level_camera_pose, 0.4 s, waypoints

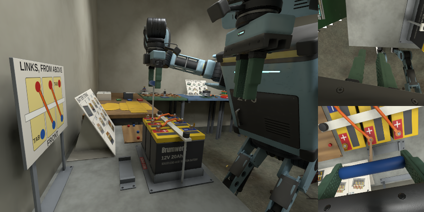R -18 28 600, 0 100 0, 28 0 -96, 99. L 169 20 292, 1 100 1, -11 -1 99, 20. Base. Camera 352, 1 19 98, 100 -5 0
R495507400500600500528500404099 L542505323501600501489499599020 B500500500

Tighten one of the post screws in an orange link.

R496508400500600500572500431089 L542505323500600501489499599020
